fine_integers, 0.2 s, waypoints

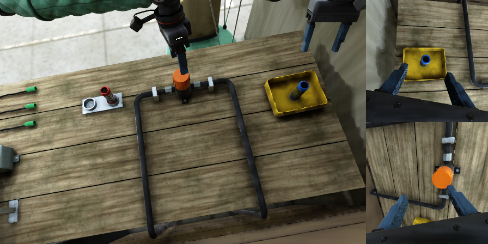R 596 -217 213, 34 2 -94, -92 -17 -34, 75. L 648 173 215, 51 -14 -85, -25 -97 1, 71. Camera 980 -245 809, -32 0 -95, 20 98 -6
59625,-21698,21261,-22072,18469,-3656,7480,64792,17276,21459,29255,-3671,8420,7063

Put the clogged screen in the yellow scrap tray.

done
